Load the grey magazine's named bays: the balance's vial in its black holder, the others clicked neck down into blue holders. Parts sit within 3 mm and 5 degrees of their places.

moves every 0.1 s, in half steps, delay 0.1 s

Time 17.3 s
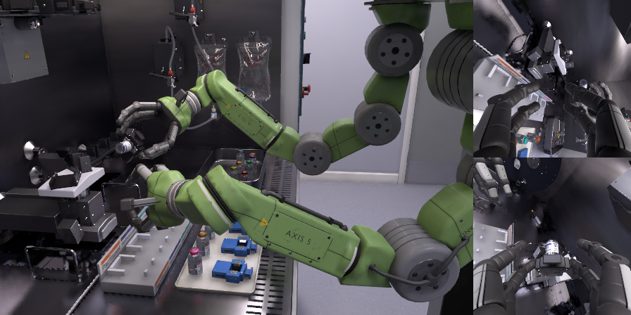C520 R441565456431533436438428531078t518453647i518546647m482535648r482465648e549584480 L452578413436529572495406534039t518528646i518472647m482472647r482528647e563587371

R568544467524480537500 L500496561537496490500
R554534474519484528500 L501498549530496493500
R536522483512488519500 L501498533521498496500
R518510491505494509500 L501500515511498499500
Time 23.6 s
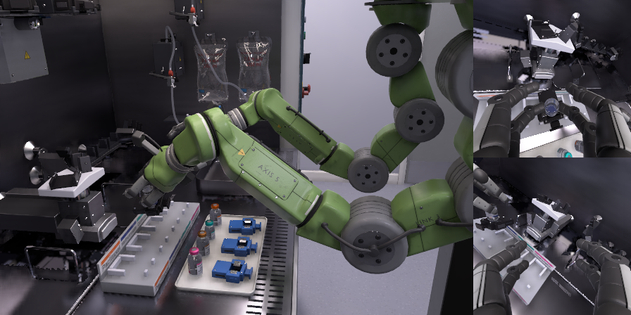C520 R460579481411541480463462585078t518453647i518546647m482548647r482452647e580592473 L447583434437560550536466587039t518528646i518472647m482483645r482517645e551582381

R492508529475534477500 L502526504463508515500
R492508529475534477500e462490509 L504546503472506510500e505504504
R492508529476536479500e476496506 L504554500485504506500e513522500
R491506527478534480500e463480508 L504550498
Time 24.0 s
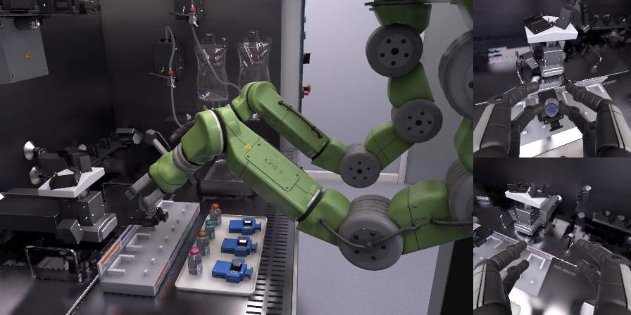C520 R459581487415552492480482596078t518453647i518546647m482548647r482452647e574589474 L447588434433565537543494590039t518528646i518472647m482483645r482517645e552583384

R495504521482524482500e468480508 L501536497
R497500513487516489500e478486505 L502522499
R501500506495510494500e488494502 L504512498
L504502498498500501500
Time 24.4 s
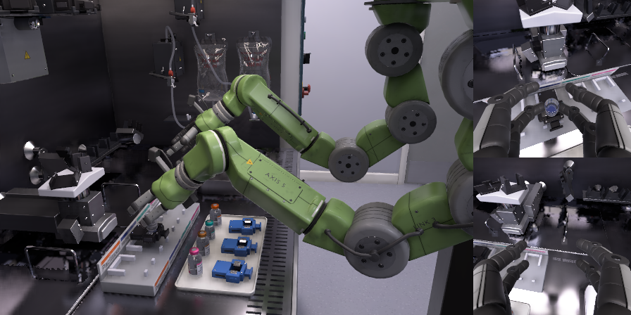C520 R457583493423564501501500600078t518453647i518546647m482548647r482452647e568586476 L447598434433565535544498590039t518528646i518472647m482483645r482517645e554586383

hold
hold
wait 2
R501500497
hold
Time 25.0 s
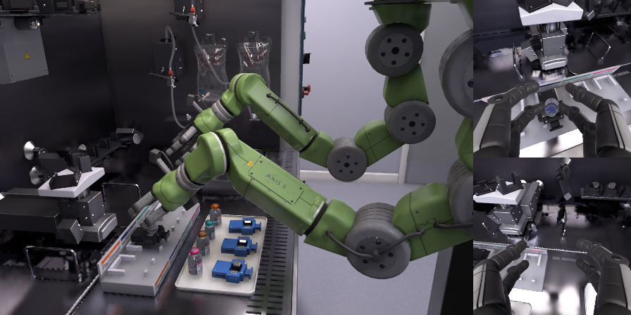C520 R457583493424564502503500600078t518453647i518546647m482548647r482452647e567586476 L447599434433566534544499590039t518528646i518472647m482483645r482517645e555586383

L502498499
R502498499
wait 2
L501498497502500504500
L501500497
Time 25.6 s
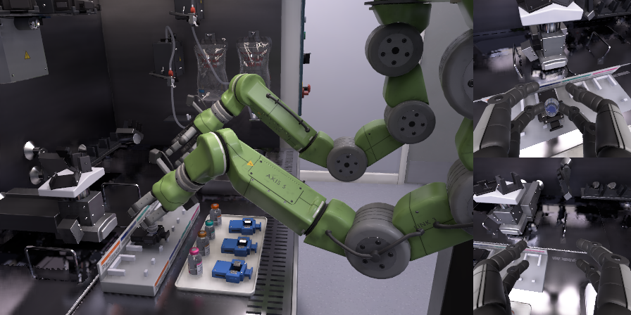C520 R456583493424564502503500600078t518453647i518546647m482548647r482452647e567586476 L447599434433566534544499590039t518528646i518472647m482483645r482517645e555586383

L502506499
L502508499501500502500
L502512499
L504514498
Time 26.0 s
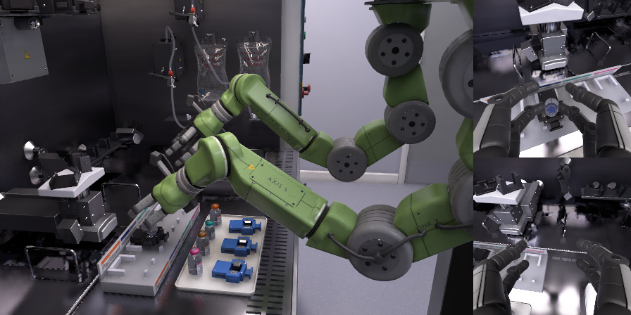C520 R457583493424564502503500600078t518453647i518546647m482548647r482452647e567586476 L447600434431564535545499590039t518528646i518472647m482483645r482517645e556587383

L504514498
L502512499
L502508499
hold
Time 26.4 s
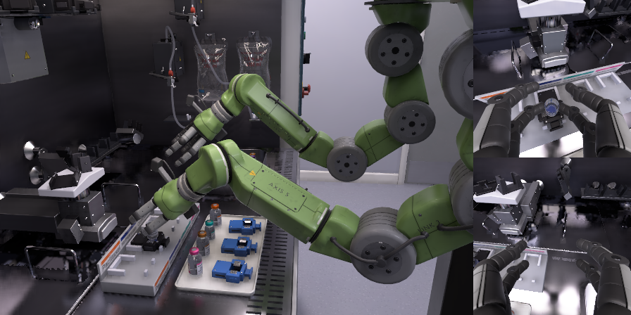C520 R456583493424564502503500600078t518453647i518546647m482548647r482452647e567586476 L447603434431564535544499590039t518528646i518472647m482483645r482517645e557588382

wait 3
L502502499
hold
hold
Lm500509497r500490497
Lm500501500r500499500
Lt500501500i500499500m500499500r500501500
L501498497t500502500i500498500m500499500r500501500
L505486497t500503500i500497500m500498500r500502500
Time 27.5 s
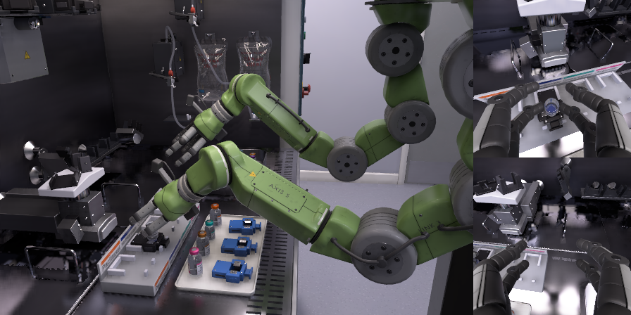C520 R457583493424564502503500600078t518453647i518546647m482548647r482452647e567586476 L447603434431564535545499590040t518528646i518472647m482481646r482519646e557588382

L512468496t500502500i500498500
L518442491t500499500i500501500
L519424476501498502500i500501500m500498500r500503500
L505434439500494500500m500493500r500508500
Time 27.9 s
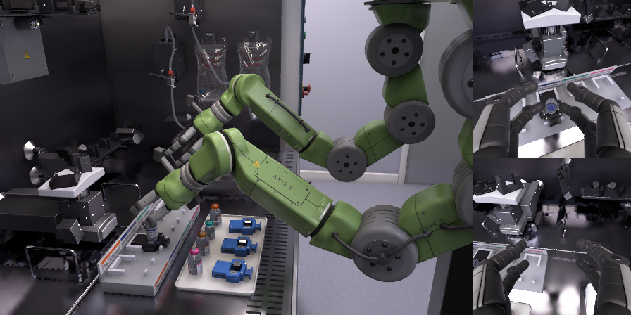C520 R456583493424564502503500600078t518453647i518546647m482548647r482452647e567586476 L449595433431563535544499590043t518530646i518470647m482479646r482520646e557587382

L484458404499492498500m500493500e490494480
L472474384499492498500m500494501r500506501e485496476
L466482378500492500500e484494472
L464484379498490501500e482492473
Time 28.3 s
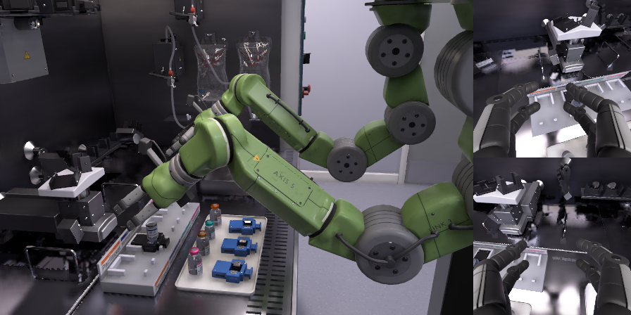C520 R457583493424564502503500600078t518453647i518546647m482548647r482452647e567586476 L446586412429564531539499592042t518529646i518471647m482472646r482528647e555585378

L470486385497490499500m500499500e477492473
L477488413498492501500e480492479
L486492442498494501500e485494485
L494494471e490498494
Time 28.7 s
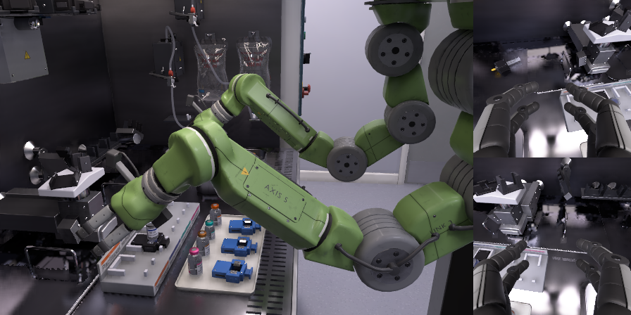C520 R456583493424564502503500600078t518453647i518546647m482548647r482452647e567586476 L440584390428564526534500594042t518529646i518471647m482471647r482529647e552583373

hold
hold
hold
hold
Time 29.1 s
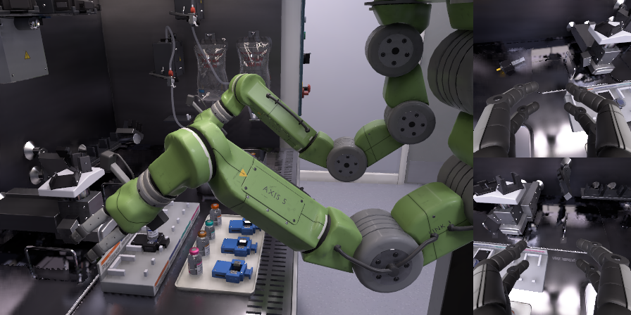C520 R456583493424564502503500600078t518453647i518546647m482548647r482452647e567586476 L439583387427564525533500594042t518529646i518471647m482471647r482529647e551583372

B499500500
B491501496
B476502489
B461504483
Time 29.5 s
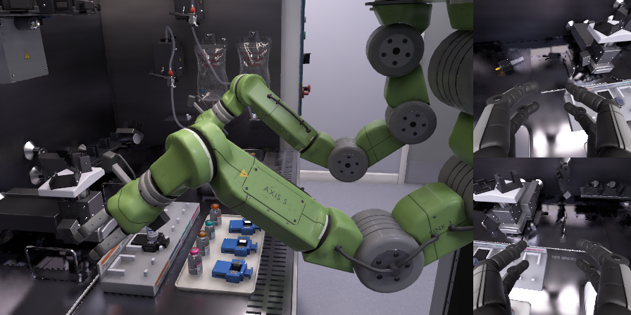C520 R458584494424565503504500600078t518453647i518546647m482548647r482452647e568586476 L440584389428564526534500594042t518529646i518471647m482471647r482529647e552583372

B452505480
B450505479
B454504480
B466503485
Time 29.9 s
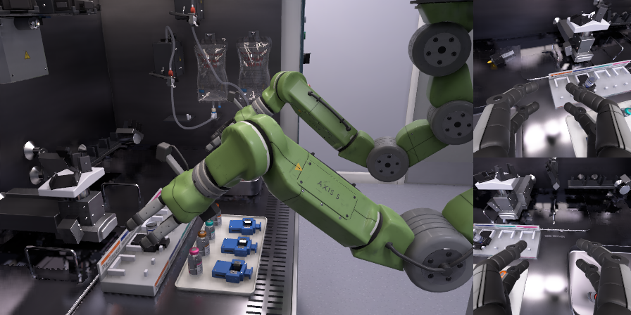C520 R487582498423564508510500600078t518453647i518546647m482548647r482452647e591586474 L462582394429563530539500592042t518529646i518471647m482471647r482529647e569583371

B482502492
hold
hold
hold
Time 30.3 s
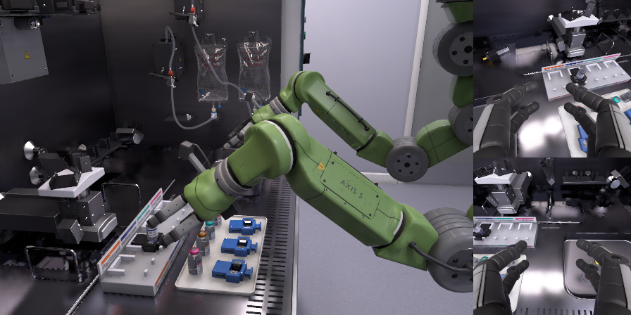C520 R494583500424564509512500599078t518453647i518546647m482548647r482452647e601586473 L467583396430564532541500591042t518529646i518471647m482471647r482529647e576583371

hold
hold
hold
hold
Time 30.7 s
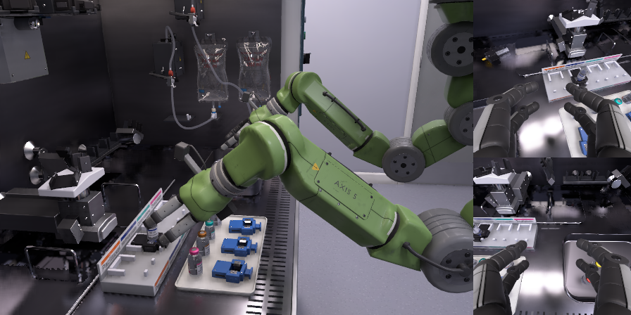C520 R493583500424564509512500599078t518453647i518546647m482548647r482452647e602586473 L467583396430564532541500591042t518529646i518471647m482471647r482529647e576583371

hold
hold
R500500496t500499500
R502500480t500504500i500494500m500495500r500505500 L506498494506498498500
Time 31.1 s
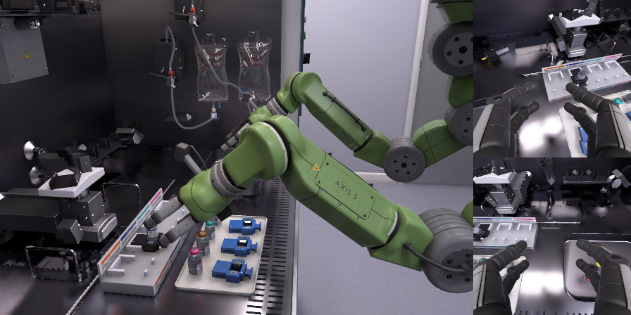C520 R493584500424565509512500599078t518453647i518546647m482548647r482452647e601586473 L466584396430564532541500591042t518529646i518471647m482471647r482529647e576583371

R499502458500496500500t500510500i500489500m500489500r500511500 L506496487514496496500
R491508427500494500500t500510500i500488500m500489500r500511500 L505498478522494490500
R483514402501494502500t500510500i500488500m500488500r500512500 L503502472529492489500
R478518388501492502500t500512500i500488500m500488500r500512500 L501504468532492487500
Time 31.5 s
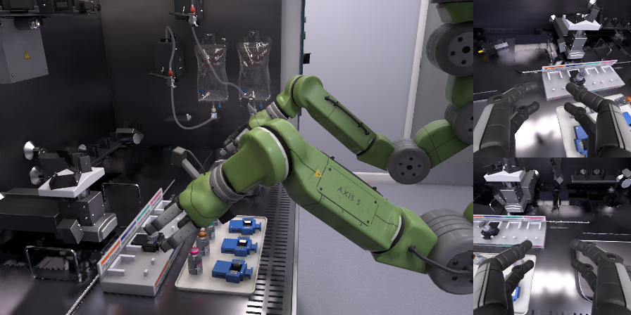C520 R491585488424564507509500600058t518462647i518536647m482538647r482462647e602586470 L467583393432563537538487592042t518529646i518471647m482471647r482529647e576583369

R479516385498490501500t500512500i500489500m500488500r500512500 L501502468534492486500
R482516386498490501500t500506500i500494500m500494500r500506500 L502502470535492487500
R483516388498492501500t500505500i500496500m500494500r500506500 L503502472535490487500
R483516388498492501500t500508498i500490497m500490497r500510497 L505502471535490487500
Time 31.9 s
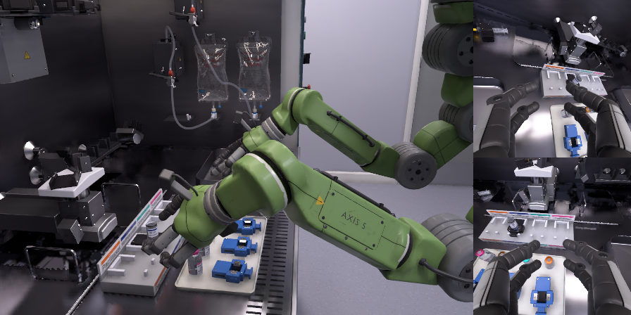C520 R487589466423564503504500600035t518474647i518525647m482527647r482473647e602587466 L467584388435559548531463588042t518529646i518471647m482471647r482529647e576582365

R482514390499490503500t500503500i500499500m500497500r500503500 L505502471534492486500
R481516389499490503500 L502502470534492486500
R481516389498492501500 L502502470535492487500
R482516390500492500500t500499500m500501500r500499500 L503502472535492487500
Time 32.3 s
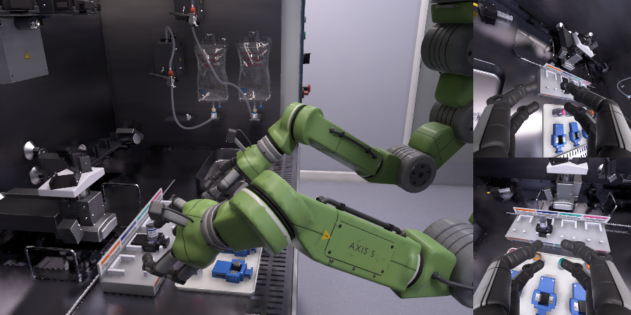C520 R482593438423563498497500600028t518478647i518522647m482522647r482478647e599587460 L467585381437551559518436575042t518529646i518471647m482471647r482529647e576582362

R483514395500490500500e469498466 L504502473530492488500
R489510419498492501500 L503502479524492489500
R494506447 L501500487517494494500
R498500475498498501500 L502496496
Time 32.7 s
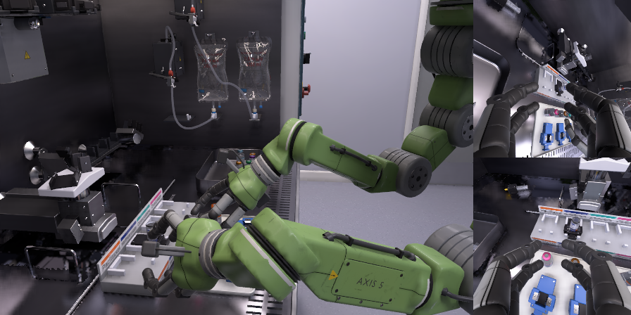C520 R479596417423563494492500600030t518477647i518523647m482523647r482477647e592586453 L468585375437542565508420560042t518529646i518471647m482471647r482529647e576583359

hold
hold
hold
hold
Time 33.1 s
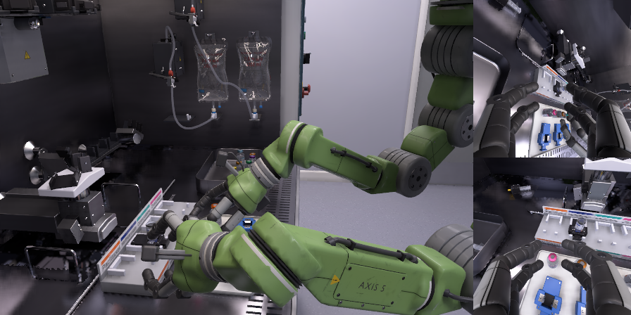C520 R479596415423563493491500600030t518477647i518523647m482523647r482477647e591585451 L468585375437542566508419558042t518529646i518471647m482471647r482529647e576582358

hold
R502500503 L504498502
L505498504
R503498505
hold
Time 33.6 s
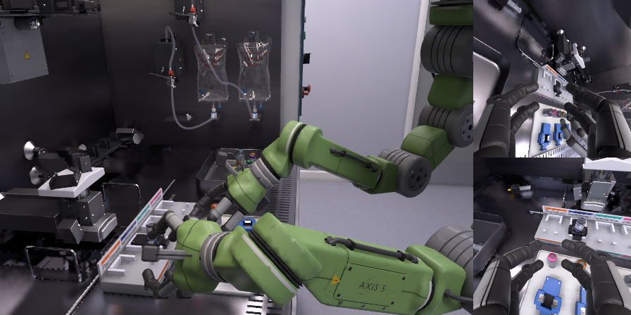C520 R479596415423563493491500600030t518477647i518523647m482523647r482477647e592585452 L468585375437542566508419558042t518529646i518471647m482471647r482529647e577583359

hold
hold
R500506500
R497514499
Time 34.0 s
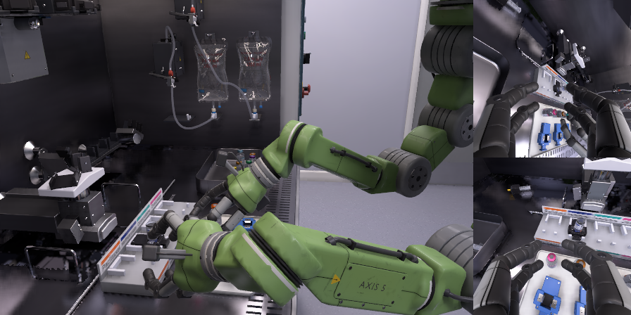C520 R479596416423563493491500600030t518477647i518523647m482523647r482477647e592585452 L468585375437542566508419558042t518529646i518471647m482471647r482529647e577583359

R493522500
R489528502
R488530500
R488528500
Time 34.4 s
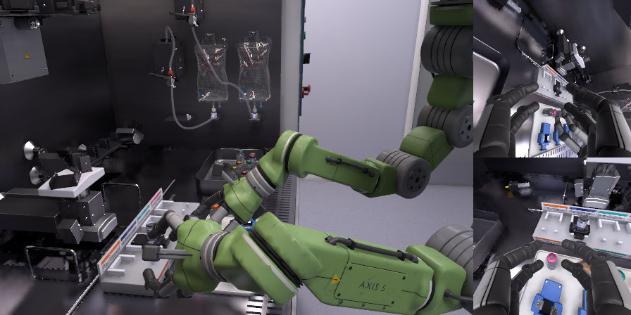C520 R476602415423563493491500600030t518477647i518523647m482523647r482477647e591586452 L468585375437542566508419559042t518529646i518471647m482471647r482529647e577583359

R487522501
R487518501
R491510501
R496506500
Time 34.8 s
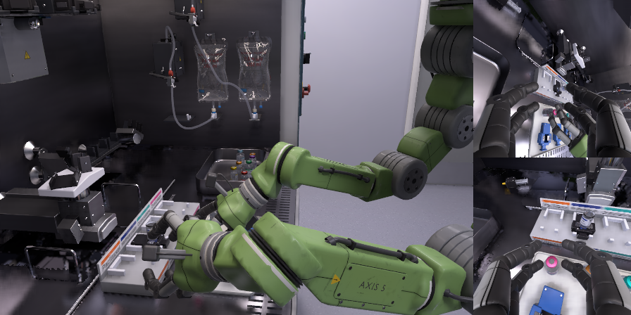C520 R473607415423563493491500600030t518477647i518523647m482523647r482477647e589587451 L468585375437542566508419559042t518529646i518471647m482471647r482529647e577583359

hold
R501500502
hold
hold
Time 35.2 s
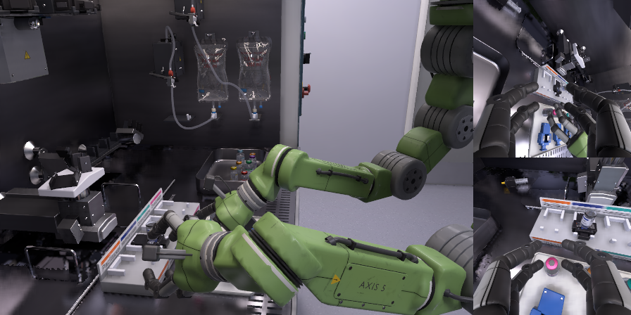C520 R472608415423563493491500600030t518477647i518523647m482523647r482477647e589587451 L468585375437542566508419559042t518529646i518471647m482471647r482529647e577583359

Rm500490500r500509500
Rm500482495r500518495
Rm500482494r500518494
Rm500481492r500519492
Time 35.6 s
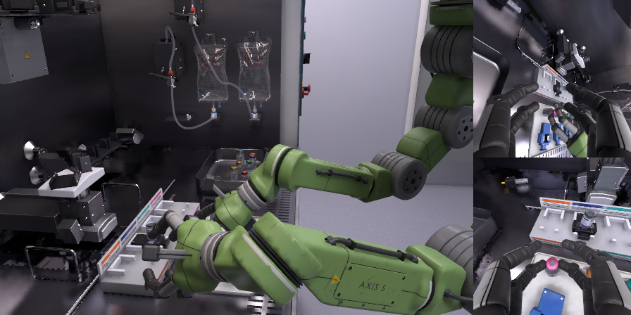C520 R472608415423563493491500600030t518477647i518523647m482516646r482484646e589587451 L468585375437542566508419558042t518529646i518471647m482471647r482529647e577583359

Rm500481492r500519492
hold
hold
hold
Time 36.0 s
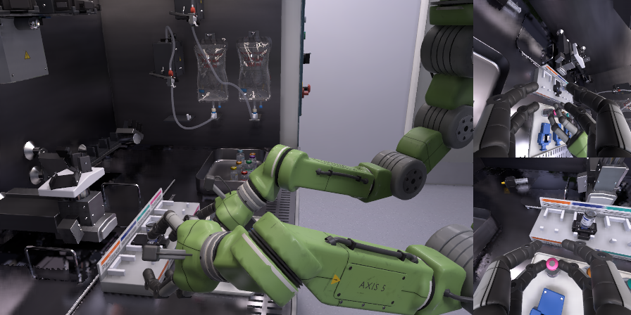C520 R472608415423563493491500600030t518477647i518523647m482515646r482485646e589587451 L468585375437542566508419558042t518529646i518471647m482471647r482529647e577583359

hold
R504482502496500500500 L504498507503500498500t500502500i500499500m500499500r500502500
R504464502491500501500 L506498513510498496500
R503440508481502500500 L506498520516498495500
R504424514471506499500 L507500526522496493500m500499500
